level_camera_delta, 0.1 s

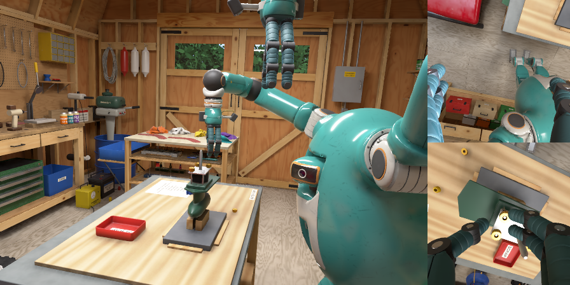R 3 208 1025, 1 100 1, 21 0 -98, 23, tips 0 -21 146, 12 20 147, -12 20 147. L 99 -19 542, 0 100 0, 4 0 100, 126, tips 0 75 145, 12 -74 147, -12 -74 147. Base. Camera 485, 1 17 99, 100 -5 0

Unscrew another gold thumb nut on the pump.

R492518490500501501501t500500500i500500500m500500500 L500500500 B500500500
